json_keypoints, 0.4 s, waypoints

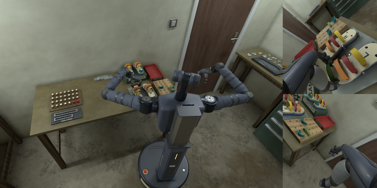R 461 -331 169, 0 0 -100, 82 57 0, 82, tips 15 -2 124, 24 95 125, 6 95 125, -10 41 66, -21 39 59. L 522 277 44, 3 1 -100, -28 96 0, 61, tips 15 -9 124, 24 -84 125, 7 -85 125, -10 -42 56, -22 -42 51. Base. Camera -714 337 1143, 71 -7 -70, -6 -100 4
{"right": {"points": [460.3, -330.4, 288.8, 419.0, -360.1, 168.7, 502.6, -301.3, 168.9], "thumb": [14.8, -1.9, 124.2], "index": [23.6, 95.3, 125.4], "middle": [6.2, 95.3, 125.3], "ring": [-10.2, 40.5, 65.7], "little": [-21.1, 39.0, 59.3]}, "left": {"points": [518.7, 276.0, 164.3, 511.1, 315.6, 44.3, 533.4, 237.9, 44.4], "thumb": [15.4, -8.5, 124.3], "index": [24.0, -84.3, 125.1], "middle": [6.6, -84.6, 125.0], "ring": [-10.1, -42.4, 56.1], "little": [-21.9, -41.8, 50.9]}, "base": [0.0, 0.0, 0.000]}

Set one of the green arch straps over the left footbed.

{"right": {"points": [460.3, -330.5, 288.7, 419.2, -360.2, 168.6, 502.4, -301.6, 168.8], "thumb": [14.9, -1.9, 124.2], "index": [23.5, 94.9, 125.3], "middle": [6.1, 95.8, 125.2], "ring": [-10.2, 40.4, 65.8], "little": [-21.3, 39.3, 59.0]}, "left": {"points": [518.6, 275.6, 154.9, 513.0, 308.3, 34.9, 531.3, 244.4, 35.0], "thumb": [15.9, -19.6, 124.1], "index": [23.1, -79.6, 124.6], "middle": [6.5, -78.5, 124.1], "ring": [-10.2, -42.6, 56.0], "little": [-21.2, -40.9, 51.6]}}
